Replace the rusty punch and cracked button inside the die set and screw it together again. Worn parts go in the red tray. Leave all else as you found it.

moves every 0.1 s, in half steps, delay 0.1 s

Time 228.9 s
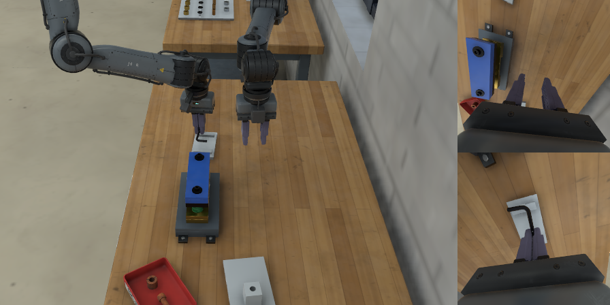C538 R479727570502600500400502508006e405641535 L516694513500600500600500509036e527639602

hold
R498500501
hold
hold
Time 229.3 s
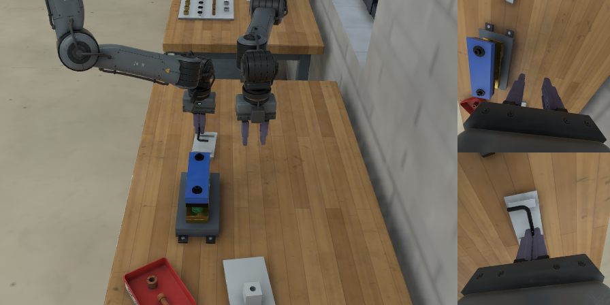C538 R478727570500600500400500506006e406641536 L516694513500600500600500509036e527639602

R500504500
R500516500
R500528500
R500530500
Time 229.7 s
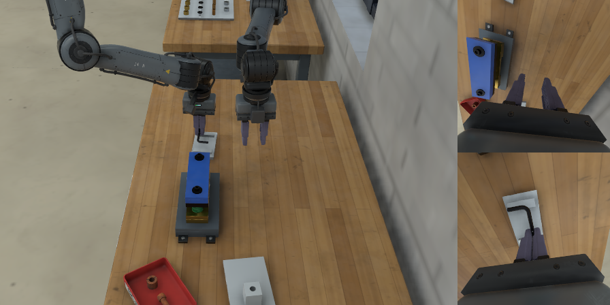C538 R478730570500600500400500506006e407641535 L516694513500600500600500509036e527639602

R501526502
R501520502
R500518500500498500530
hold
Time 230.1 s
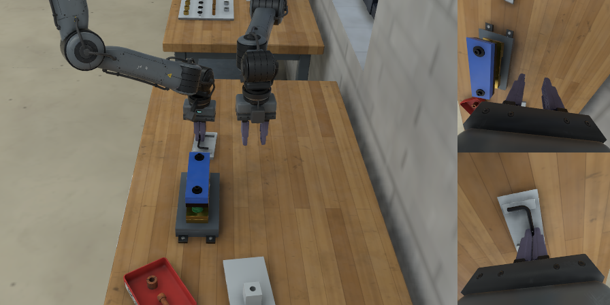C538 R478735570500600500400500506006e410640535 L516694513500600500600500509036e527639602

hold
hold
hold
hold
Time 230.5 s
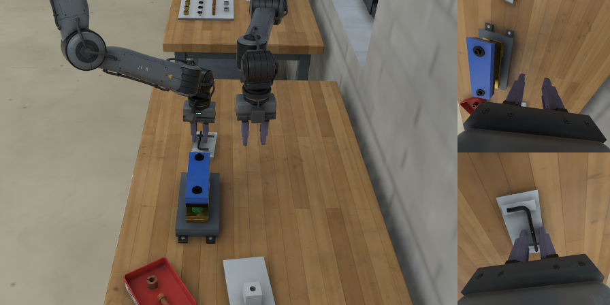C538 R478736570500600500400500506036e410640535 L516694513500600500600500509036e527639602

R500500500
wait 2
R501478502 L500500500500500500540
R501452502 L500500500500500500540
R498436501 L500500500500500500540
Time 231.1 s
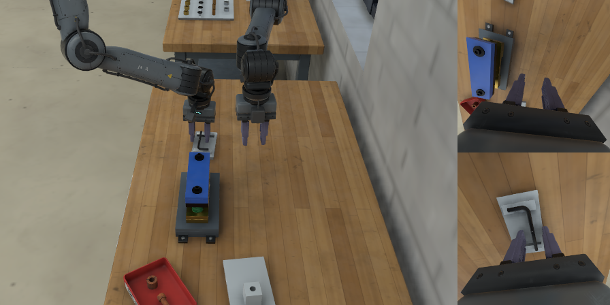C538 R479734570500600500400500506036e409640535 L516694513500600500600500509036e527639602

R500424500500500500540 L500500500500500500540
R500414500500500500540 L500500500500500500540
R500412500500500500540 L500500500500500500529
R499430498498500501540
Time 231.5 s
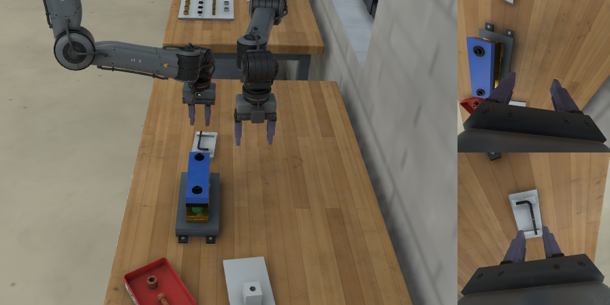C538 R479717571501600501400501506036e402642541 L516694513500600500600500509076e527639602

R500452500498500501540
R500476500498500501534
hold
hold
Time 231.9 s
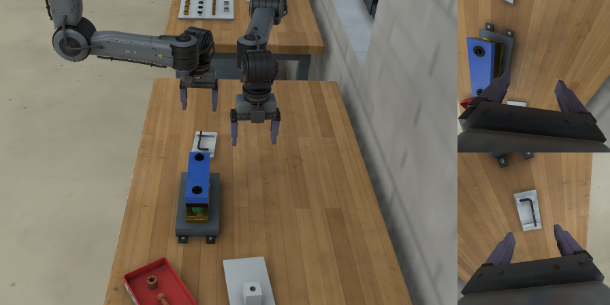C538 R478706570500600500400500506093e399644556 L516694513500600500600500509093e527639602

hold
hold
hold
hold
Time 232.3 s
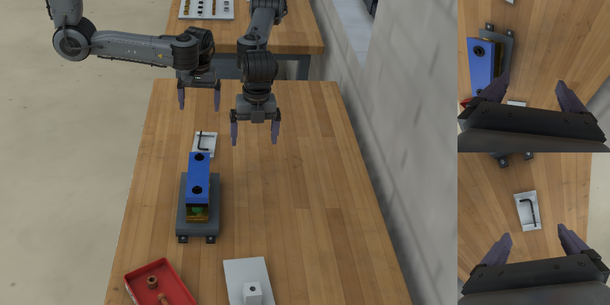C538 R478706570500600500400500506094e399644556 L516694513500600500600500509093e527639602

hold
hold
hold
hold
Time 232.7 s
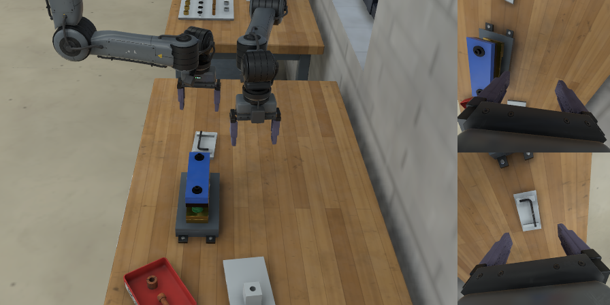C538 R478706570500600500400500506094e399644556 L516694513500600500600500509093e527639602

done
